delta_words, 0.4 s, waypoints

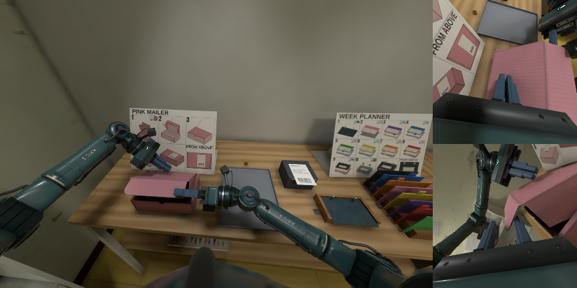R -112 407 280, -99 1 12, 7 82 56, 36. L -191 434 407, 67 74 -7, -10 0 -100, 4. Base. Head -4 38. Camera 570, 0 61 79, 100 0 0

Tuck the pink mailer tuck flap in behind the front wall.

R right 30 down 3 away 5 tipaway 1 tipright 1 close 15 L up 18 away 10 tipnear 5 cw 1 tipleft 3 open 53 B500500500
